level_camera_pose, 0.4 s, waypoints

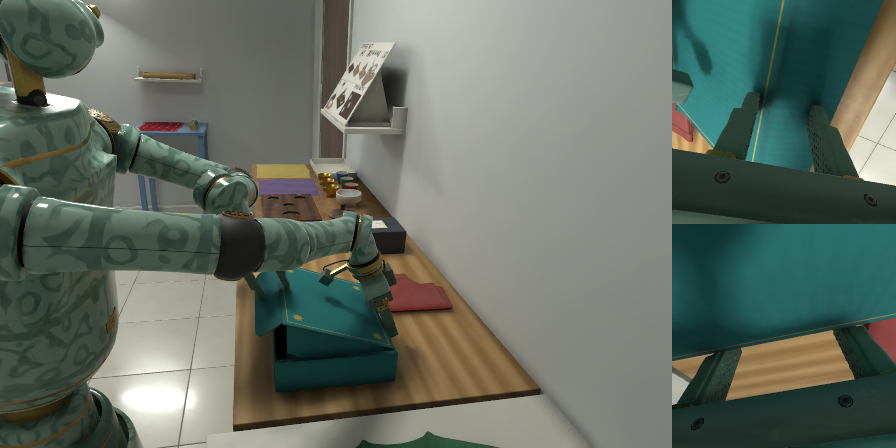R 124 517 780, 37 93 5, -17 1 99, 80. L -105 435 748, 40 91 9, -90 41 -15, 42. Base. Camera 572, 2 37 93, 100 -4 0
R531629445537593505483501599080 L474609437540591509410541485042 B500500500

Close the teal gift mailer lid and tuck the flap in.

R531629445537593506483501599080 L474609437544589509412545485042
